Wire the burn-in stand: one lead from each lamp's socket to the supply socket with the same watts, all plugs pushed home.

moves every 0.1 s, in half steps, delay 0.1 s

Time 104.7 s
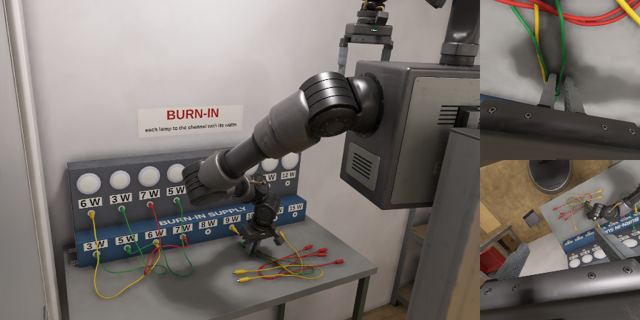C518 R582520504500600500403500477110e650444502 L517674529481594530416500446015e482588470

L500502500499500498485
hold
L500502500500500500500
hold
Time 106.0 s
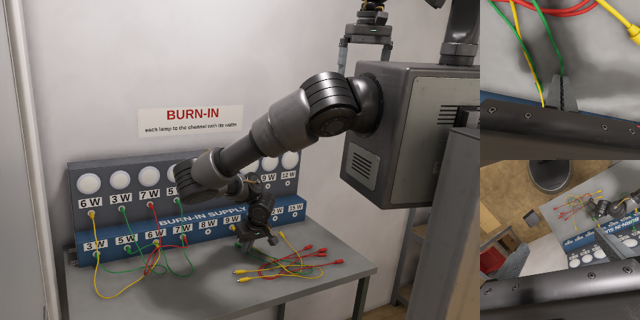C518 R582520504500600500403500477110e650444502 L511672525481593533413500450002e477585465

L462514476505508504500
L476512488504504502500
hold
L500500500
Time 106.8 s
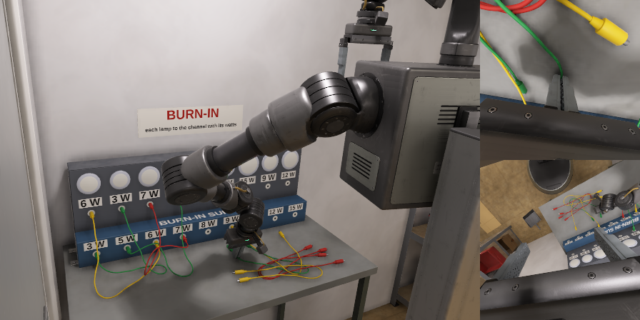C518 R582520504500600500403500477110e650444502 L505674521481591536411500454002e471582457

hold
hold
L500498500500500500526
hold
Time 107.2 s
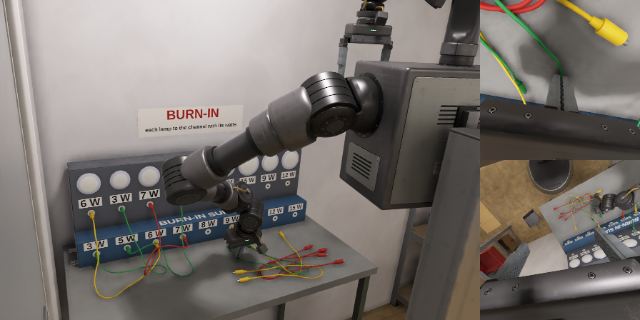C518 R582520504500600500403500477110e650444502 L505674521481591536411500454006e471582457

hold
L500500500
hold
hold
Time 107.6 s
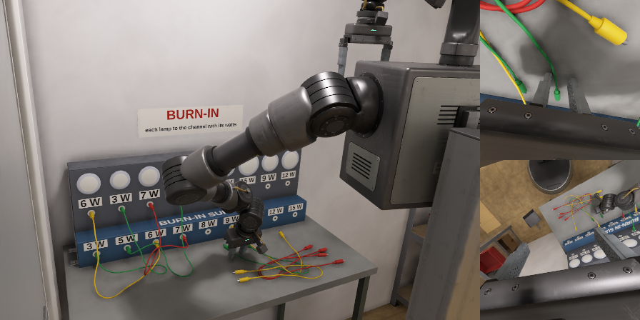C518 R582520504500600500403500477110e650444502 L505674521481591536411500454028e471582457

L505484504
L513458510501496502500e496488518
L529444523504486502500
L550450540508470507500
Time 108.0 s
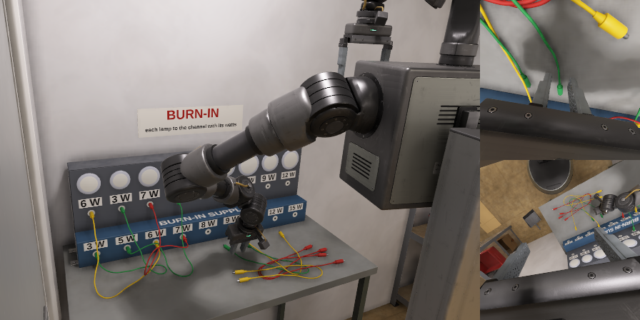C518 R582520504500600500403500477110e650444502 L507667523479591537413500451028e471581460

L565464554510460507500
L560486555510464507500
L545510544508474507500e585558541
L525518524504486505500e553538515
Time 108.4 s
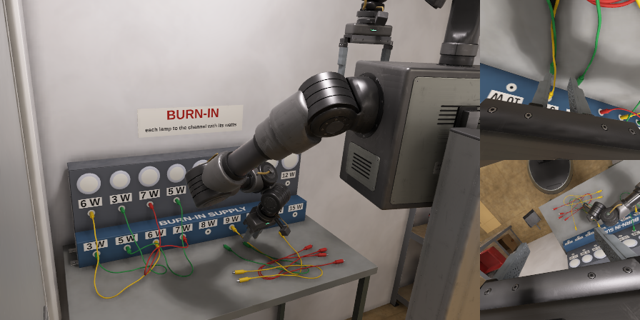C518 R583520505500600500403500477110e650444502 L518663533467587536426500432028e488592473

hold
L500502500
hold
hold
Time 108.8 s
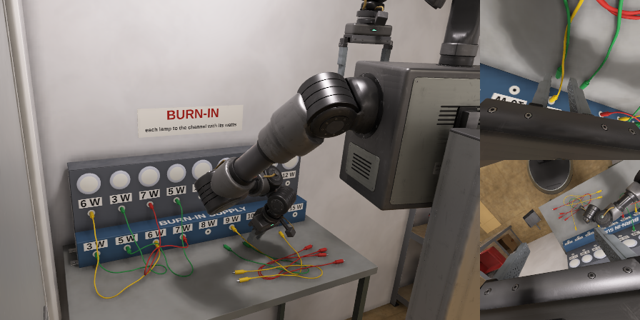C518 R582520504500600500403500477110e650444502 L519665534465587536428500431028e491595473

L502500526500504500492e502496506
L503504548500508500500e500488517
L498518548
L491532529
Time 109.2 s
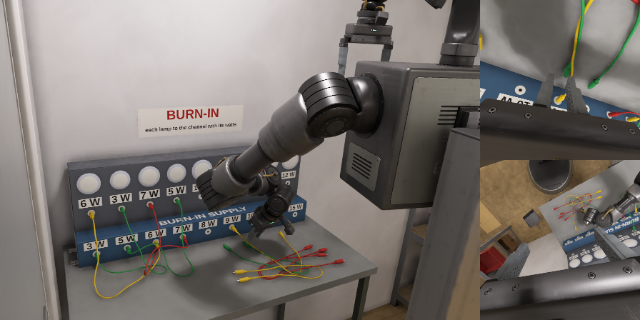C518 R582520504500600500403500477110e650444502 L520666541467587537426500433020e491593476

L486528508
L482512493
L481504484
L481504481
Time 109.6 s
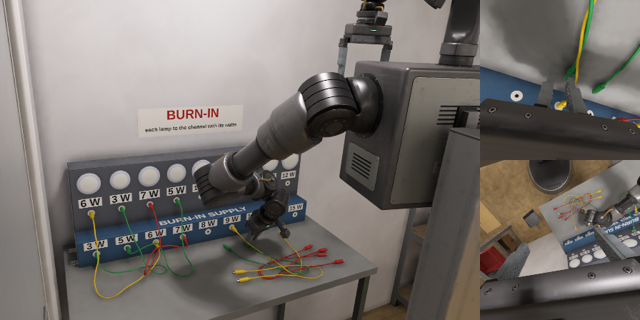C518 R582520504500600500403500477110e650444502 L516670541467587537426500433020e488591475

L488512487
L495518494
L500518500
L500520500
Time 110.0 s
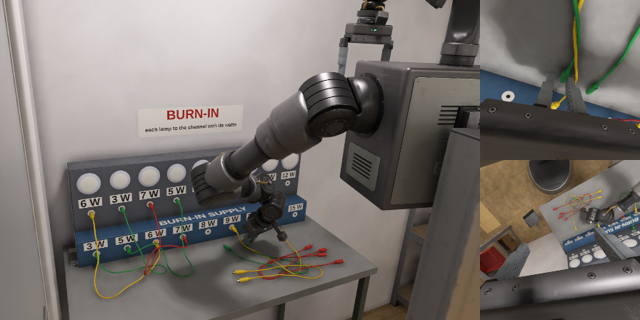C518 R583520503500600500403500477110e650444502 L514671539466586538426500433021e486590474

hold
L505516504
hold
hold
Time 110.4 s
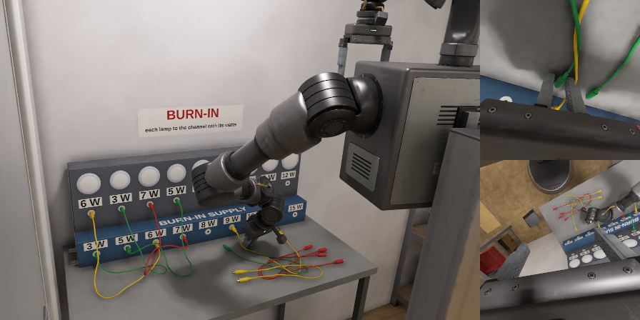C518 R582520505500600500403500477110e650444502 L515674540467587537426500433020e487590474

hold
hold
L500500500
hold
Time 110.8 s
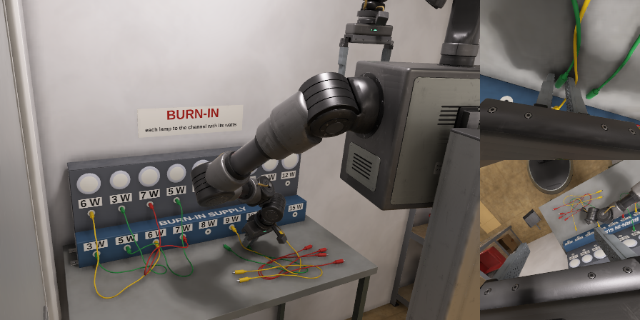C518 R582520504500600500403500477110e650444502 L515674539467587537426500433020e486590474

hold
hold
hold
hold
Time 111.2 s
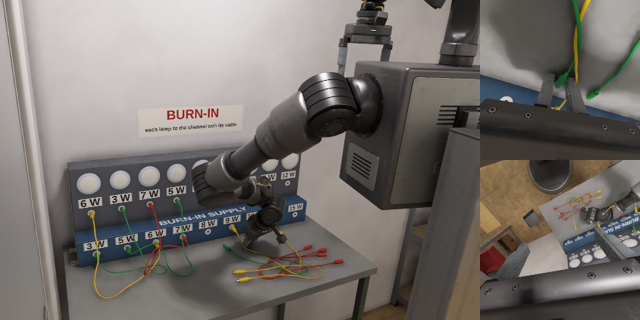C518 R582520504500600500403500477110e650444502 L515674540467587537426500433020e486590474

hold
hold
hold
hold
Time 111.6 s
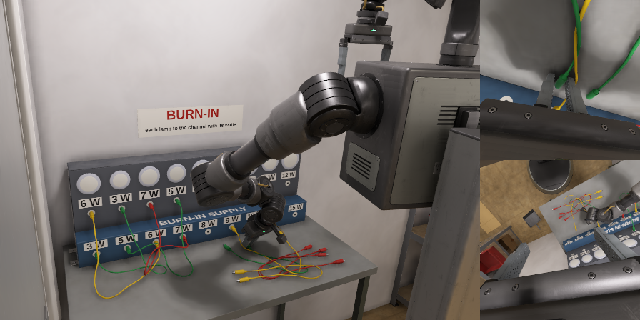C518 R582520504500600500403500477110e650444502 L515674539467587537426500433020e486590474

hold
hold
hold
L500500500500500500480
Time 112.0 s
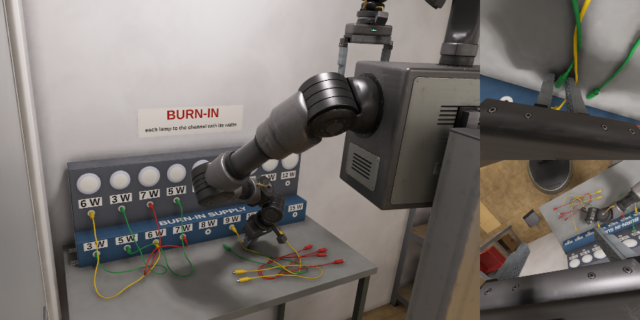C518 R582520504500600500403500477110e650444502 L515674539467587537426500433020e487590474

hold
hold
hold
L503490500
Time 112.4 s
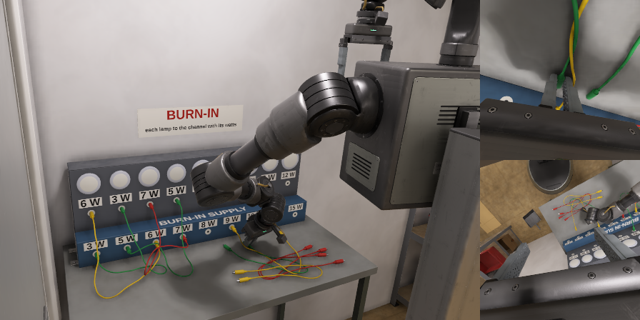C518 R582520504500600500403500477110e650444502 L515674539467587537426500433012e486590474

L504468502500502500500e498496501
L519452509500508500500e503496508
L547452523500518500500e515498521
L569468539500528500500e526498538
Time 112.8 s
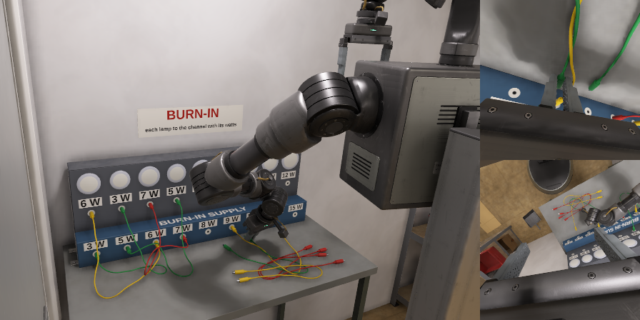C518 R582520504500600500403500477110e650444502 L517667541468587539423501436012e486590474

L564486560501532502500e525486551
L542498571500528500500e518476551
L509504566500518500500
L490504550
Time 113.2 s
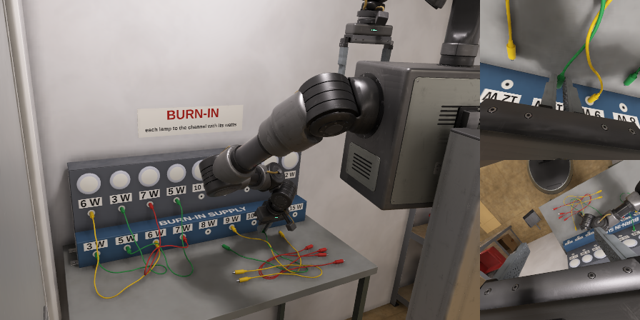C518 R583520504500600500403500477110e650444502 L528665552476586544412500452012e491588483

L486502525
L495500506500502500500
hold
hold
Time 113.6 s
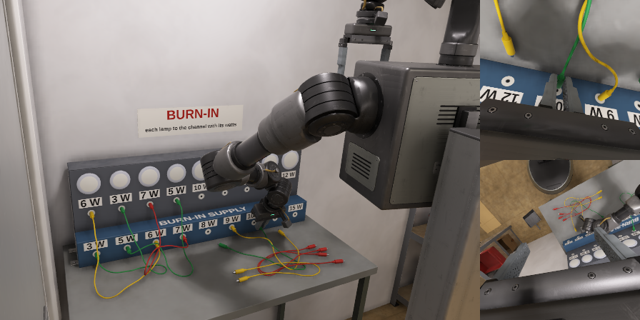C518 R582520504500600500403500477110e650444502 L526665557477587545411500455012e492585486

hold
hold
L494500509
L489500518
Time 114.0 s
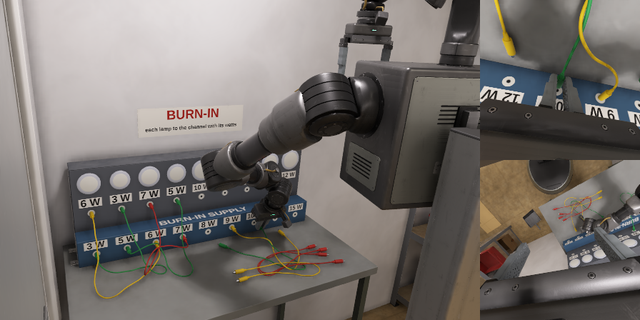C518 R582520504500600500403500477110e650444502 L526665557477587545411500455012e492585486

L488500524
L488500524502500499500
L488498524503500500500
L487500527504500502500
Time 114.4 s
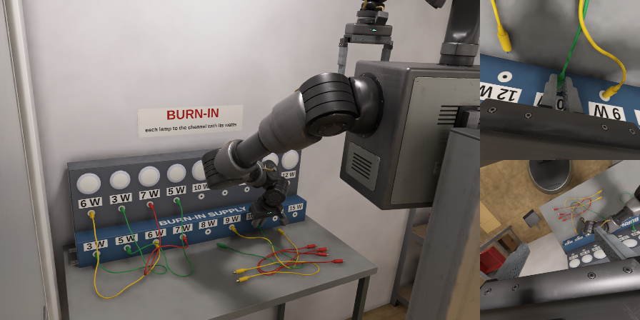C518 R582520504500600500403500477110e650444502 L523665561477587545411500455012e492584488

L489500523
hold
L491498519506498501500
hold
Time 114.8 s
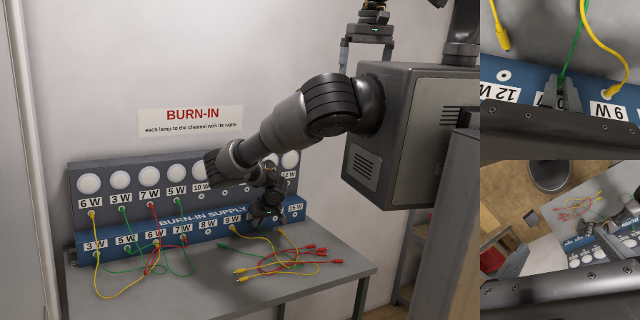C518 R583520503500600500403500476110e650444502 L523666562477586545411500455012e493584488

hold
L496498508503500500500
L500498500500500500500
L502498499
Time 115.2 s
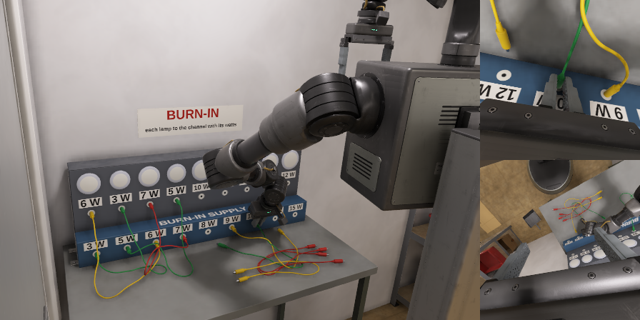C518 R582520504500600500403500477110e650444502 L523665562477587544411500455012e492584488

Le497494502
hold
hold
hold
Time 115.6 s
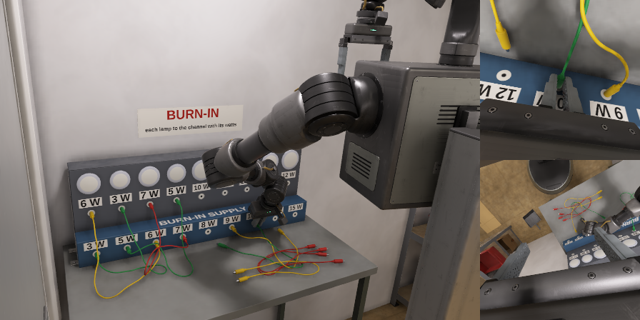C518 R582520504500600500403500477110e650444502 L523665562477587544411500455012e492584489

L500500500
hold
hold
hold
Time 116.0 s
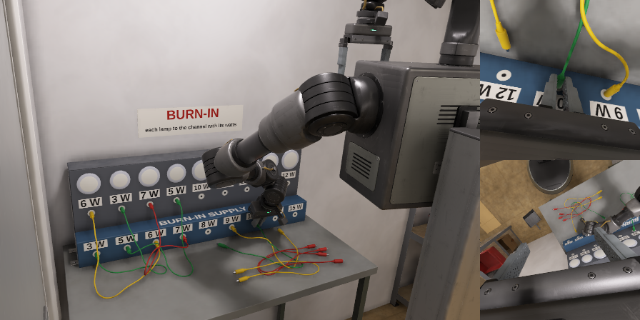C518 R582520504500600500403500477110e650444502 L523665562477587545411500455012e492584488

L500500500500500500516
hold
hold
hold
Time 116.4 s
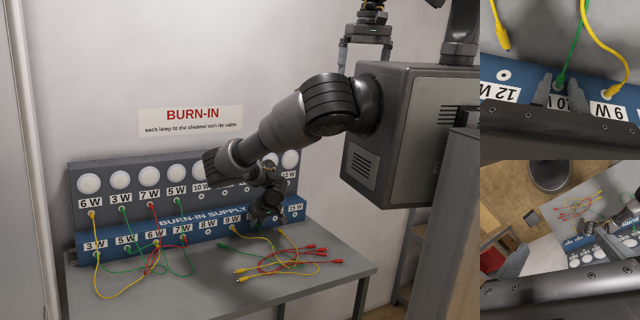C518 R582520504500600500403500477110e650444502 L523666562477587545411500455028e492584488

L505492494
L515472484
L536460478
L571462482500502500500
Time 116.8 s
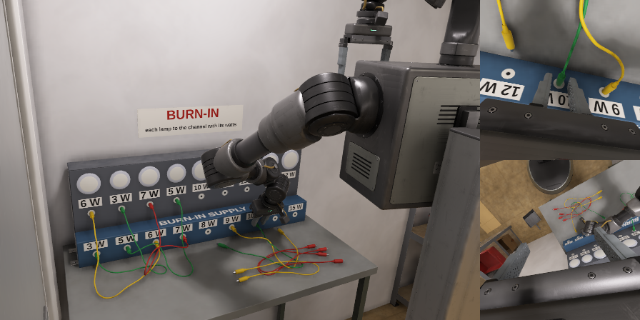C518 R582520504500600500403500477110e650444502 L526661559477587545411500455028e492584488

L600478491e563526528
L613498501500502500500e579526536
L600520508500502500500
L566538508
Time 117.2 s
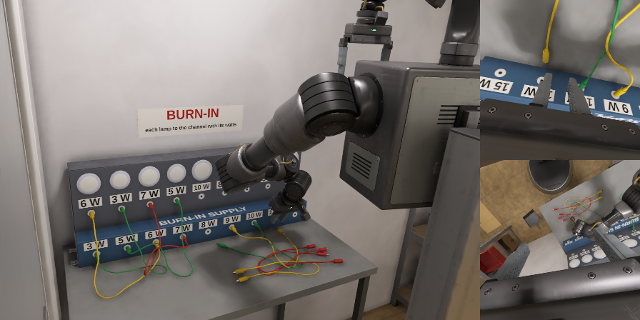C518 R582520504500600500403500477110e650444502 L547660559478586545410500457028e505589493

L532538506
L510524503
hold
hold
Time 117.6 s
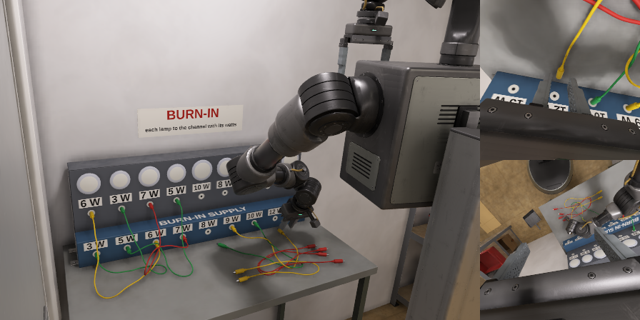C518 R582520504500600500403500477110e650444502 L551665559478587545410500456028e509590495

hold
hold
hold
Le501506494
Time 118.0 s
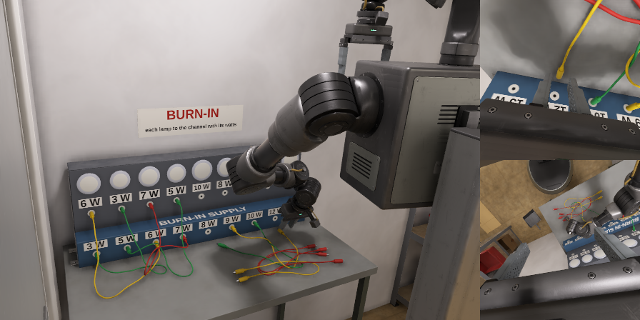C518 R582520504500600500403500477110e650444502 L551665560478587545410500457028e509590494

Le501526474
L502500499e506544454
Le510550446
Le511548447
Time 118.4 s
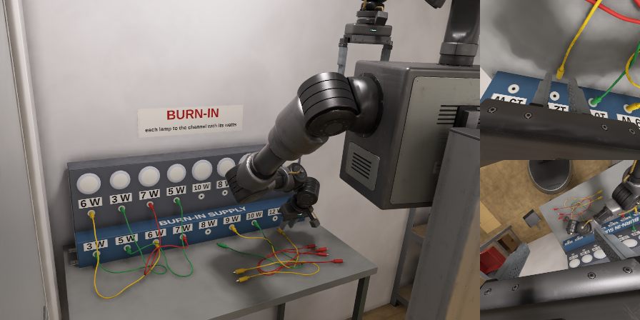C518 R582520504500600500403500477110e650444502 L551665560479587545410500457028e510597487

Le510542450
Le514538452
Le515532457
L500500500501502502500e517528463
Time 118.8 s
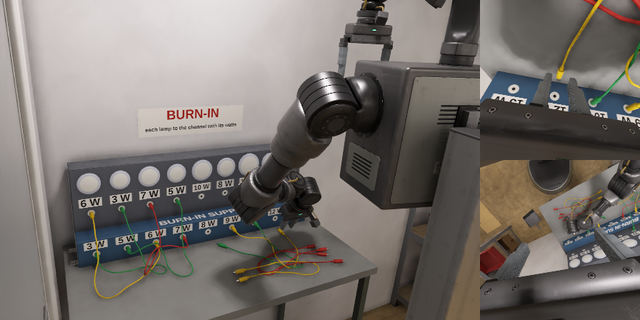C518 R582520504500600500403500477110e650444502 L551665559479587545410500456028e514605477

Le518526467
Le520524470
Le523522473
hold
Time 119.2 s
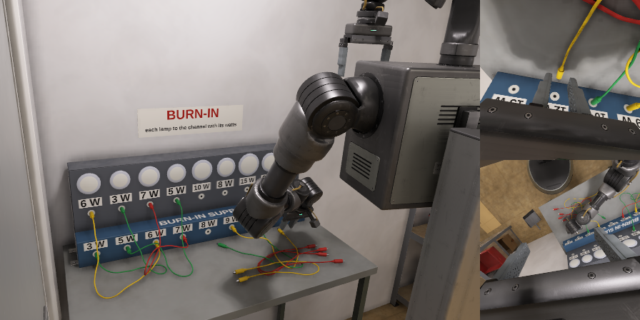C518 R582520504500600500403500477110e650444502 L551665560479587545410500457028e518611471

hold
hold
hold
L491520514500498500500
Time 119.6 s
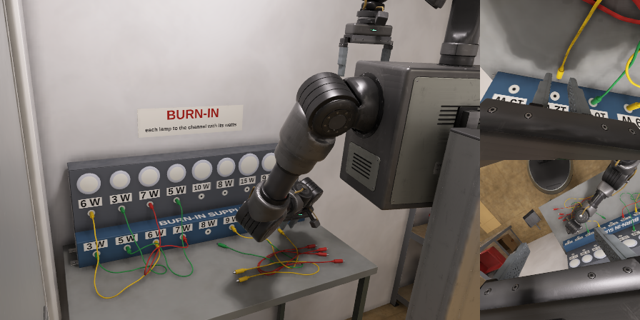C518 R582520504500600500403500477110e650444502 L551665559478586545410500457028e519611470

L485538526e520498513
L484544532e522498516
L487538527
L493524518
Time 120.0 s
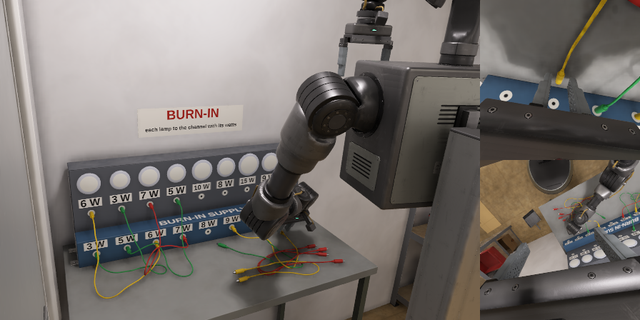C518 R582520504500600500403500477110e650444502 L548673565478587545410500456028e522610474

hold
hold
hold
L500500500
hold
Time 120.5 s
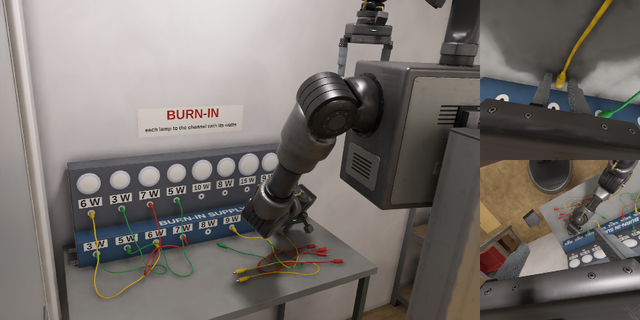C518 R582520504500600500403500477110e650444502 L547674566478587545410500456028e523610474

L500500500500498500472
hold
L500500500500500500500
hold
hold
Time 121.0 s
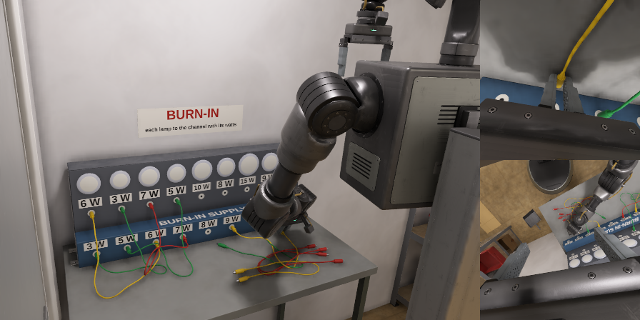C518 R582520504500600500403500477110e650444502 L547674566478586545410500456012e523610474

hold
L502494499
L502468493
L506434488
L510406483
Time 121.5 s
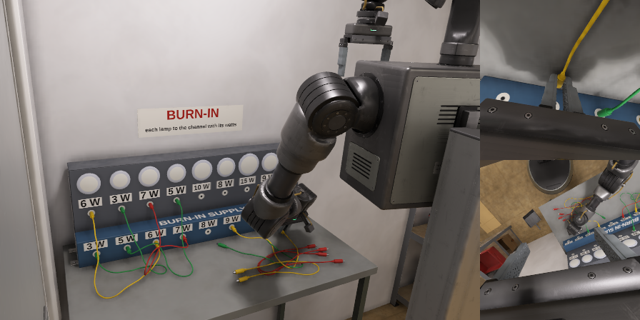C518 R582520504500600500403500477110e650444502 L548670565478586545410500456011e521611473

L508390484500498500500
L499388506
L483394535
L468420568498498501500
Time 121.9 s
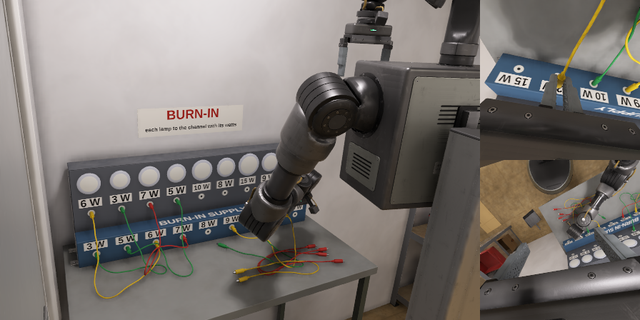C518 R582520504500600500403500477110e650444502 L548648564478586545410501456011e523611473

L457446589
L457472589
L463488572
L480498540
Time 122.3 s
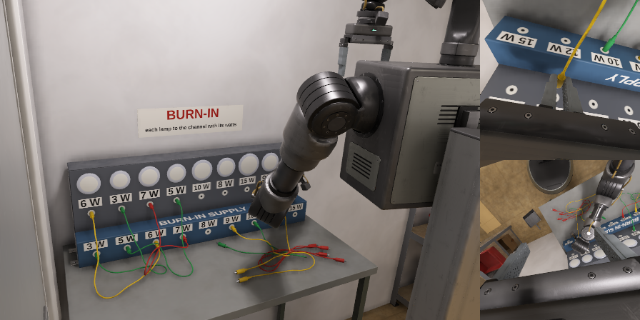C518 R582520504500600500403500477110e650444502 L540639580477587544411500455011e527605485

L492498513
hold
hold
hold
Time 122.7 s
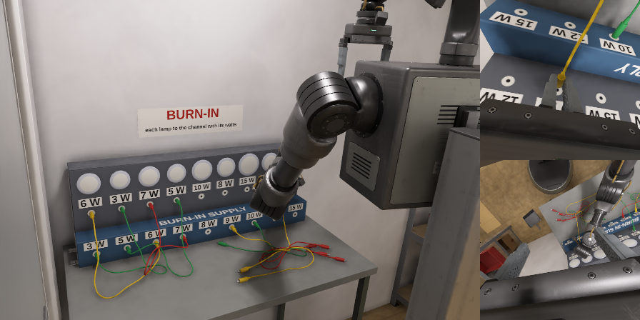C518 R582520504500600500403500477110e650444502 L539638584477587545411500455011e527604486

hold
hold
L501502502
hold
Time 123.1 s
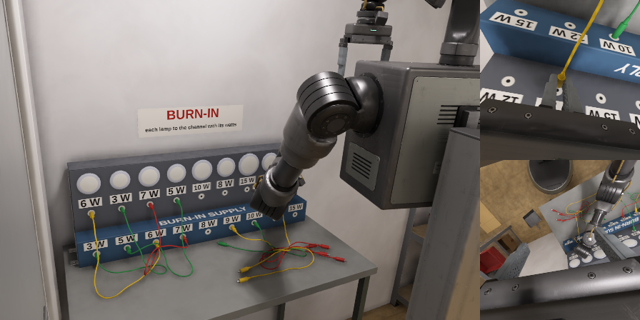C518 R582520504500600500403500477110e650444502 L539638584477587545411500455011e527604487

hold
hold
L494500509
L489500518500498500500
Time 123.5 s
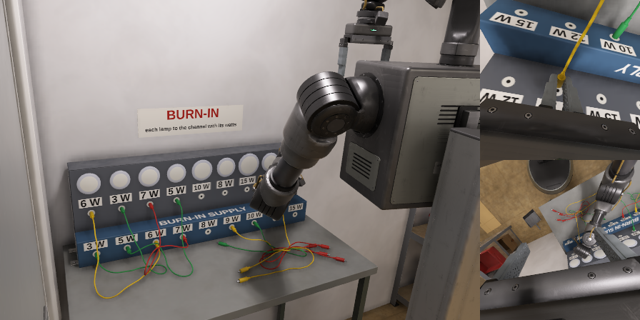C518 R582520504500600500403500477110e650444502 L539639584477587545411500455011e527604487

L486498525
L488498524503500500500
L488498524
L487500527506502501500
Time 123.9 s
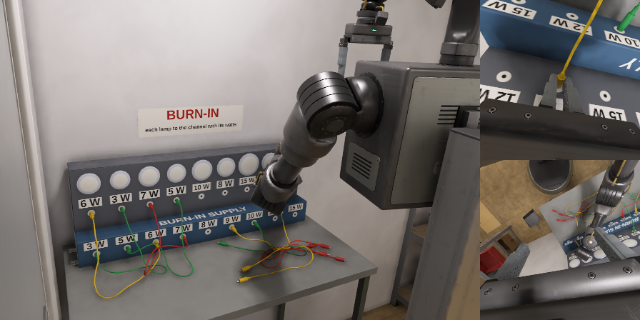C518 R582520504500600500403500476110e650444502 L536639588477587544411500454011e527601490

L489500526
L491500519504500502500
hold
hold
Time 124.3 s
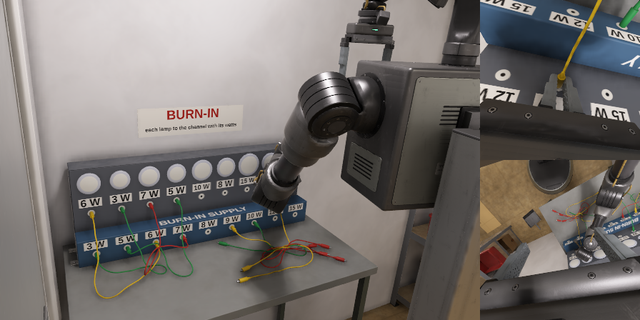C518 R583520503500600500403500476110e650444502 L536639589477587544411499455011e528601491

hold
L496500508503500500500
L500500500
L502500499500500500500
L502500499500500500500
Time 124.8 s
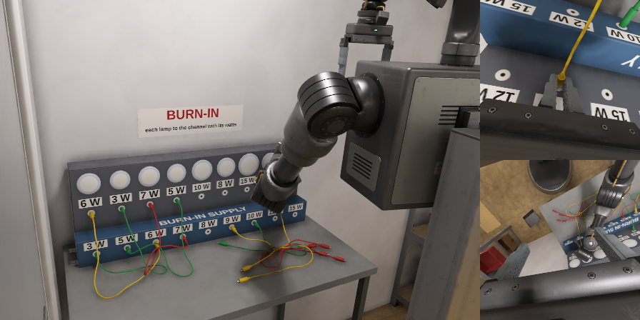C518 R582520504500600500403500477110e650444502 L536639589477587544411499454011e527601490

hold
hold
hold
L500500500500500500517
